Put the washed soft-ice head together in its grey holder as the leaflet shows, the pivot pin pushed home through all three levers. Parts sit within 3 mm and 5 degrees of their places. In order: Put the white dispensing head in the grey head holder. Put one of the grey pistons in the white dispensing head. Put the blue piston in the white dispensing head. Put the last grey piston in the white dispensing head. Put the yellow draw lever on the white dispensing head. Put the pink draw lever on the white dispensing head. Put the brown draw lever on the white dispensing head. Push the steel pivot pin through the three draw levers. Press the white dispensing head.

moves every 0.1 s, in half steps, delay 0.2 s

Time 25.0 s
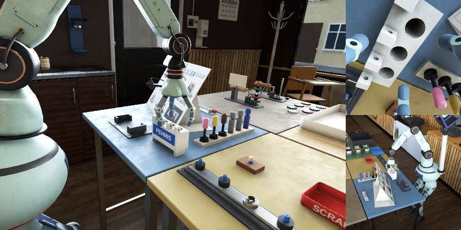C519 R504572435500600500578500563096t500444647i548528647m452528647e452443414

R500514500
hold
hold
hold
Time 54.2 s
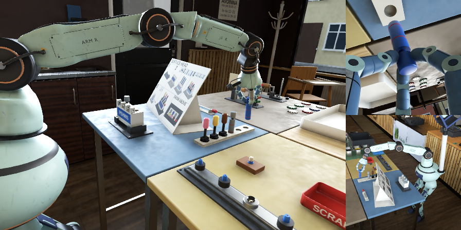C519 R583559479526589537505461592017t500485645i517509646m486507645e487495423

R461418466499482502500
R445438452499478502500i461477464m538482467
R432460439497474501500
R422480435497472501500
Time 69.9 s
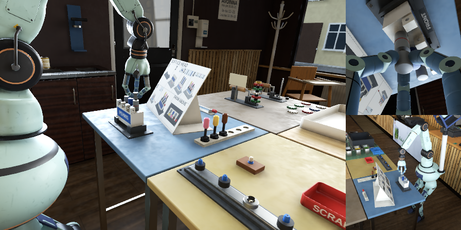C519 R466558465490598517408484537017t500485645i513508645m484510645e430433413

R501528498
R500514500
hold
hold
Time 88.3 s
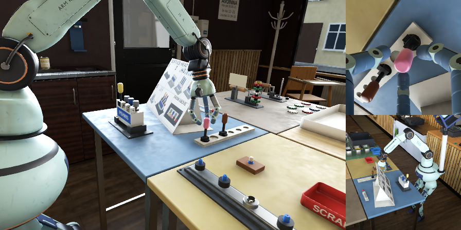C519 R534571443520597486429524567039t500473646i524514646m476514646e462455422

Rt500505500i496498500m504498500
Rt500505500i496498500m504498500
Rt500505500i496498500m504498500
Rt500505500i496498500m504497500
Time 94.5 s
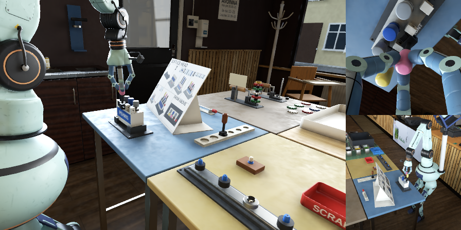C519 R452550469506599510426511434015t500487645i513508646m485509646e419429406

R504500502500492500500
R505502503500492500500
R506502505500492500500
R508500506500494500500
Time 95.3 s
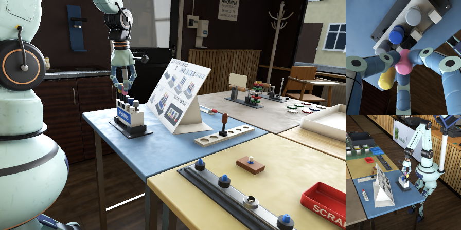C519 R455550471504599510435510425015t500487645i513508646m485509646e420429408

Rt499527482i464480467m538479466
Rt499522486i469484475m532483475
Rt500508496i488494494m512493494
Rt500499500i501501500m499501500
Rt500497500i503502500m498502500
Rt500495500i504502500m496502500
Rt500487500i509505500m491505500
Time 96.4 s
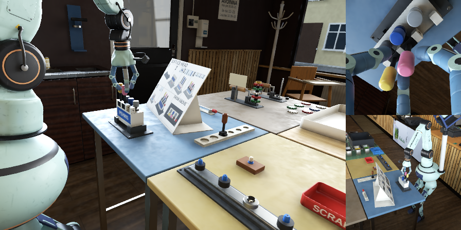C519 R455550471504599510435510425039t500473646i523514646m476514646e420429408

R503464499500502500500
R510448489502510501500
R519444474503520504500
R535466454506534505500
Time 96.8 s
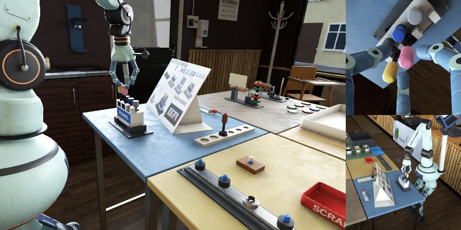C519 R456543470505599511432511427040t500472647i524514647m476514647e418428403

R548496441509544504500
R554508437511550505500
R556510442510552507500
R555510449508552506500
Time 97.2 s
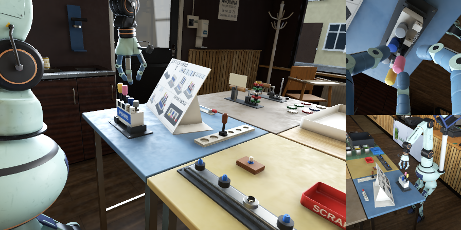C519 R465540458505599516413512452040t500472647i524514647m476514647e414427397

R555512453508552506500
R557512458509552504500
R557510463509552504500
R558510470509552504500
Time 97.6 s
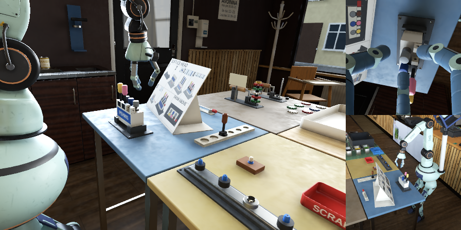C519 R476542449506598521401509486040t500472647i524514647m476514647e414427398

R558512475508552506500
R559510479508552506500
R560510482509552504500
R559512483509552504500
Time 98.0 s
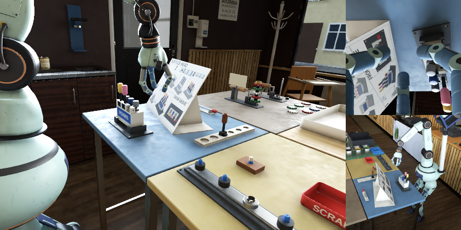C519 R489544443510596524404504526040t500472647i524514647m476514647e420428400

R559510488509550504500
R559510492509550504500
R559510497511552505500
R560510500511552505500
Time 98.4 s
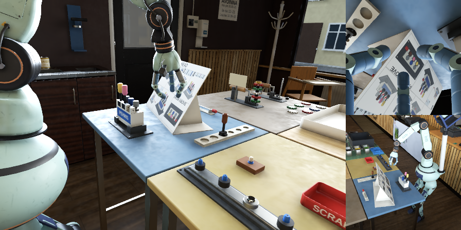C519 R504546439517595526424496565040t500472647i524514647m476514647e430431403

R561510502509552504500
R563510508509552504500
R561510511511552505500
R561510516511552505500
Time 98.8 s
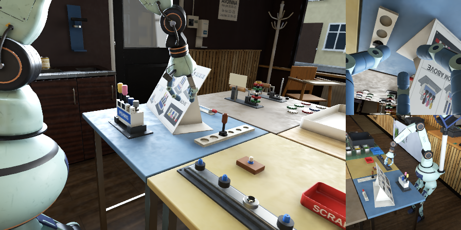C519 R518549440523594525456488589040t500472647i524514647m476514647e439434405

R564510519511552505500
R564510524511552505500
R565510531511552505500
R564510537511552505500
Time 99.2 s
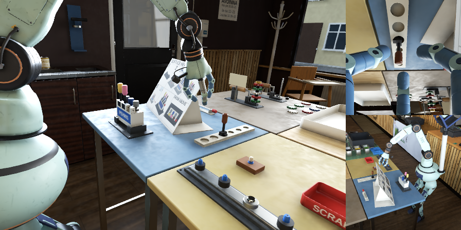C519 R532551444528593522495479598040t500472647i524514647m476514647e448440409

R565512540511552505500
R564512543509550504500
R558516545509546504500
R545530537507534503500
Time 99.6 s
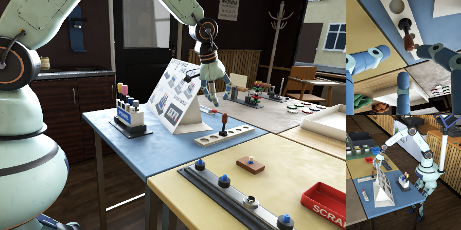C519 R547553452532593516533473590040t500472647i524514647m476514647e458448415

R527542522506520501500
R514538509503510499500
R504528502501504498500
R500516500
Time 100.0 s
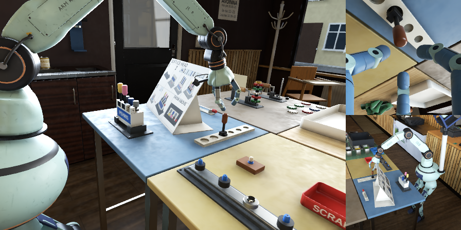C519 R554561458532594514549471582040t500472647i524514647m476514647e465457419

hold
hold
hold
R499510502
R499522502
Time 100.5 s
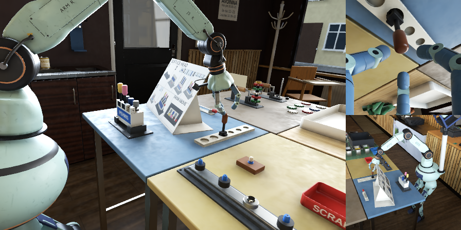C519 R554563458533593514550470582040t500472647i524514647m476514647e466457420

R499530502
R497532501500498500500
R498528499
R498520499
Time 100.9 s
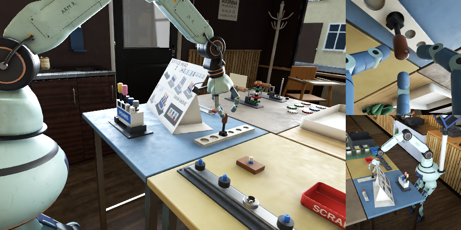C519 R554567458533593514550470582040t500472647i524514647m476514647e467459421

hold
R500504500
hold
hold
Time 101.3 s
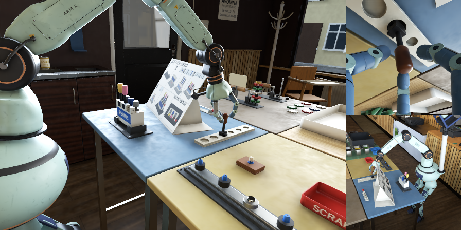C519 R553572458533593514549470582040t500472647i524514647m476514647e469461421

Rt500505500i495497500m505497500
hold
Rt500505500i495497500m505497500
Rt500505500i495497500m505497500
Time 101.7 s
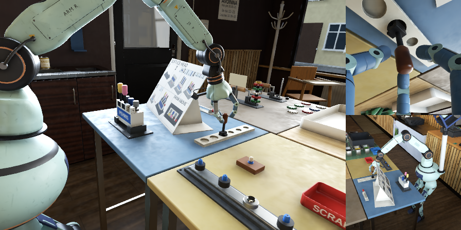C519 R553572458533593515549470582035t500475647i522513647m478513647e469461421

Rt500505500i495497500m505497500
Rt500505500i495497500m505497500
Rt500505500i495497500m505497500
Rt500505500i499500499m501500499
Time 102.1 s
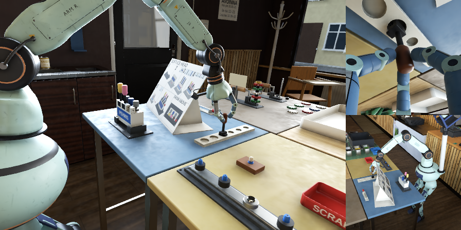C519 R553572458533593515549470582021t500482647i516509647m484509647e469461421

Rt500512494i483490490m517490490
Rt500524485i469482476m532481475
R500498500t500532476i460477462m540477462
R499486502m539478463
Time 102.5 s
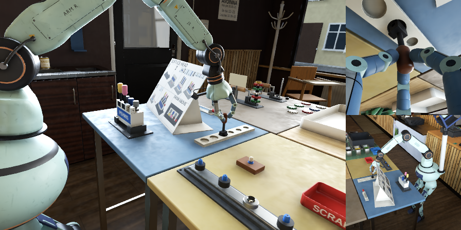C519 R553572458533593514549470582016t500485646i515508646m486508646e469461421

R499474502t500530478m538478464
R500468500t500529479
R500470500
R500482500
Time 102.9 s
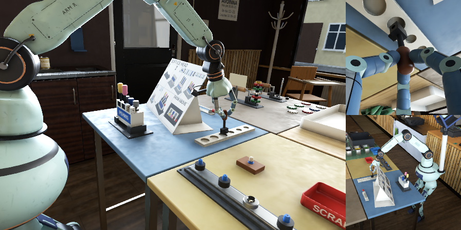C519 R553568458533593515549470582015t500486645i514509646m486508646e468460421

hold
hold
hold
R498480499
R494460493500498500500
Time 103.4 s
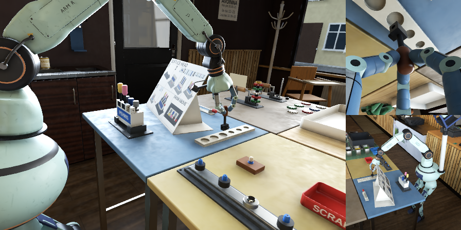C519 R553565458533593515549470582015t500486645i514509646m486508646e466458420

R482448478500492500500
R464448463499486502500
R446460446497476501500m539479465
R432478433497466501500
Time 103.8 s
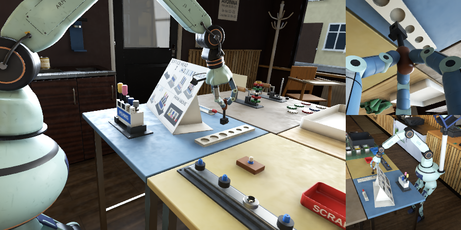C519 R550556455533593516545470584015t500486645i514509646m486508646e462453418

R423488433498460504500
R418490439498458504500
R411490449496458503500
R404490459496458503500
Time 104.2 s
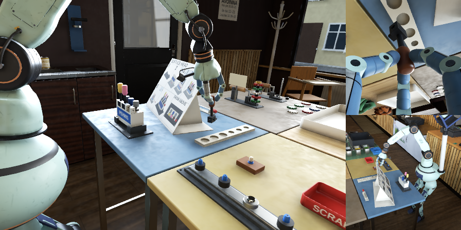C519 R532551440526594523519471594015t500486645i514509646m487508646e449440407

R402488469496458503500
R399488479496456505500
R397488489496456505500
R396488500496456503500
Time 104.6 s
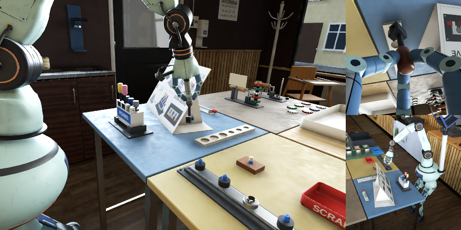C519 R514548433518594528492473596015t500486645i514509646m487508646e439434403

R397490511498458504500
R399490521497458505500
R404488530496456505500
R406488540496456505500
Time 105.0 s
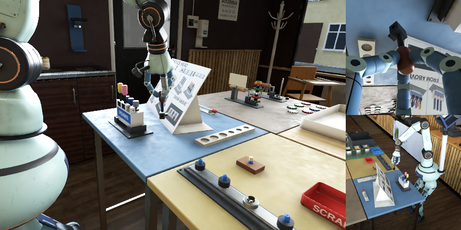C519 R491546434507595530462475589015t500486645i514509646m487508646e424429400

R410490550498458504500
R415490559498460504500
R421490564498466504500
R432496561500476504500
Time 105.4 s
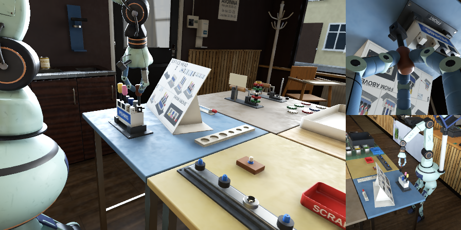C519 R470544443496596528437476573015t500486645i514509646m487508646e414427397

R448512549501486503500
R466528535
R484532519501498503500
R494526508
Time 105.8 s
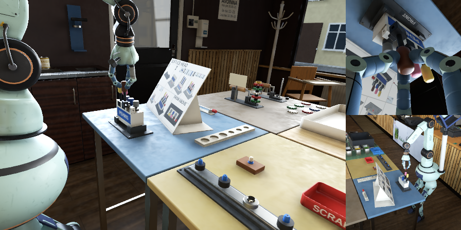C519 R456546455491596526426476563015t500486645i514509646m487508646e413427397

R499514502
hold
hold
R506504505t500529480i460477462m539480465
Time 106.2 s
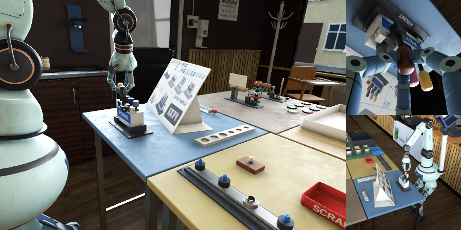C519 R455549456490596526426475563015t500486645i514509646m487508646e416427399

R510508511497502501500
R509506513
R506502510
R504500506500498500500
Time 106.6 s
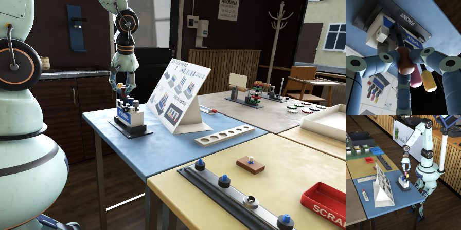C519 R457550458490596525427475564015t500486645i514509646m487509646e418428401

R505500504
R505500504500496500500
R504500502500496500500
R504500502500494500500
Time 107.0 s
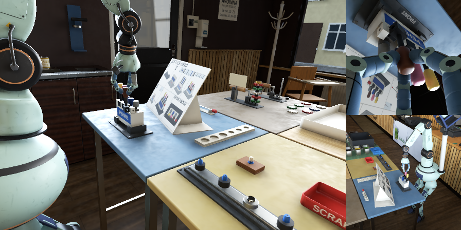C519 R458550459489596525426475563015t500486645i514509646m487509646e419428402

R504502502500492500500
R504502502500490500500
R504500502500490500500
R504500502500490500500
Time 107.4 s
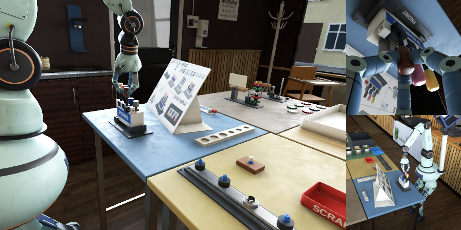C519 R459551460488596524422475558015t500486645i514509646m487509646e421429404

R504502502500490500500
R505502503500490500500
R509502504500492500500
R510502507500494500500
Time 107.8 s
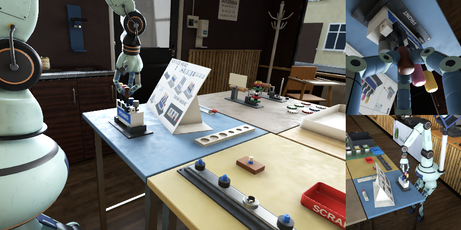C519 R459551460486596523418475552015t500486645i514509646m487509646e422429404

R510502507500494500500
hold
hold
hold
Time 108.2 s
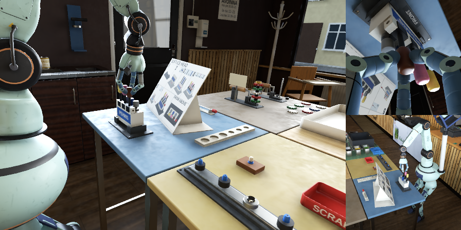C519 R461551461484596522416475548015t500487645i514509646m487509646e424430406

Rt500515492i476487485m523489486
Rt500501500i499500500m501500500
Rt500498500i501501500m499501500
Rt500496500i503502500m497502500
Rt500490500i507503500m492504500
Rt500489501i508504500m491504500
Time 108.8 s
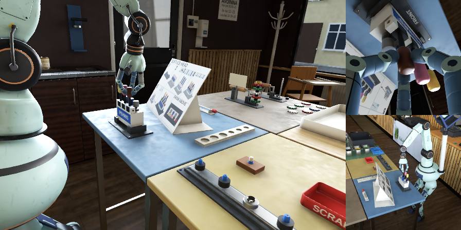C519 R461551461485596522416475548021t500484645i517511647m484510646e424430406

Ri506502500m494503500
Ri502501500m498501500
R500490500
R500474500
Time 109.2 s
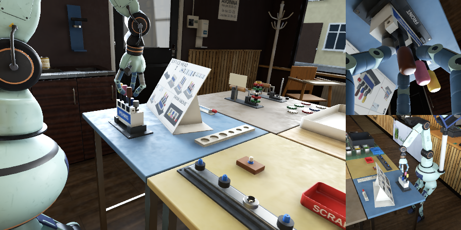C519 R461551461485596522416475548038t500473646i523514647m477514646e424430406

R510458498502504501500
R526446497501508503500
R537452497503520504500
R538464498504538506500
